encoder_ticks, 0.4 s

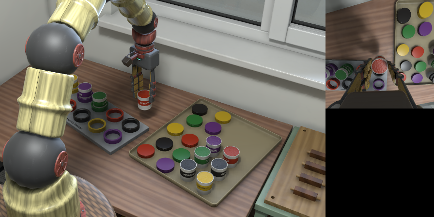R joints -27 35 28 72 -1 46 22, 632 308 126, 0 -1 -100, 10 -99 1, 49. Torso joints 282. Base. Camera -318 -705 1117, 57 56 -60, 71 -70 2
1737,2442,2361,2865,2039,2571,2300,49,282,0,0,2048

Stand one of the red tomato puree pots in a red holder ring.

1635,2430,2360,2872,2047,2581,2379,46,282,0,0,2048
